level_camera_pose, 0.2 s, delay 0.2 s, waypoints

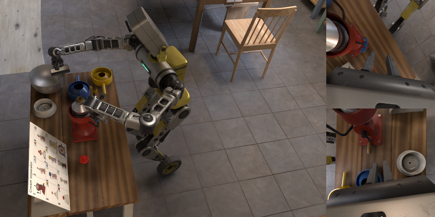R -484 1446 1388, 22 88 -43, -90 1 -45, 14. L -204 1377 1077, 17 94 28, 84 0 -54, 32. Base. Camera 1643, 7 76 65, 100 -9 0
R379862597522588457410501455014 L449844519517594528584500446032 B500500500

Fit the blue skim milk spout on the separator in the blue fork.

R381873605530590468427500432014 L448852513511591539596500472032
